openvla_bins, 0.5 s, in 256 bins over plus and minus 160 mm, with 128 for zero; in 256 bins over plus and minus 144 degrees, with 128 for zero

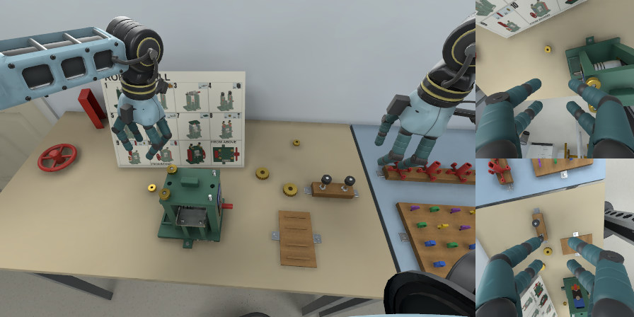R 306 -14 467, -1 62 79, -24 76 -60, 36, tips 19 -26 131, 19 26 131, -19 26 131, -19 -26 131. L -212 -30 532, -20 71 67, 93 36 -11, 36, tips 18 26 131, 19 -26 131, -19 -26 131, -19 26 131. Base. Camera 1487, 0 -62 -78

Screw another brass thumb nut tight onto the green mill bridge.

128 128 128 128 128 128 81 128 128 128 128 128 128 128 128 128 128 128 128 117 146 166 134 110 95 82 128 128 128 128 128 128 128 128 128 128 128 128 128 128 128
